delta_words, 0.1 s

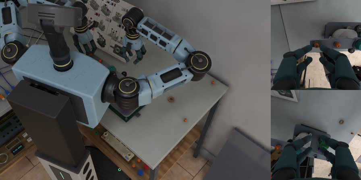R -13 972 892, -1 100 -1, 92 0 -40, 19, tips 18 -17 131, 19 18 131, -19 18 131, -19 -18 131. L -226 993 949, 5 100 -4, 72 -7 -69, 18, tips 19 17 131, 19 -17 131, -19 -17 131, -19 17 131. Base. Camera 1230, 0 81 59, 100 0 0

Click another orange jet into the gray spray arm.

R close 1t500500500i500500500m500499500r500501500 L right 1 up 1 near 1 tipleft 1 close 9t500496500i500504500m500504500r500495500 B500500500
